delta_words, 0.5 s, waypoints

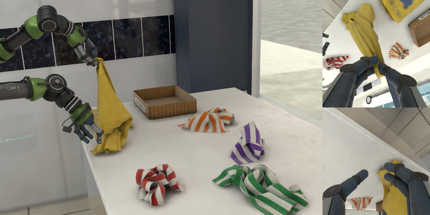R -270 538 1357, 21 91 36, -85 -2 53, 30, tips 0 -24 146, 12 23 147, -12 22 147. L -275 300 1572, 50 87 2, 40 -25 88, 0, tips 0 7 146, 12 -3 147, -12 -6 148. Base. Camera 644, -2 30 95, 100 5 0

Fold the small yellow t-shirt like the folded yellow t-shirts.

R left 4 up 1 away 6 tipaway 1 ccw 2t500500500i500500500m500500500 L right 3 up 28 away 2 tipaway 2 cw 2 tipright 1t500473484i500520489m500521489 B500500500
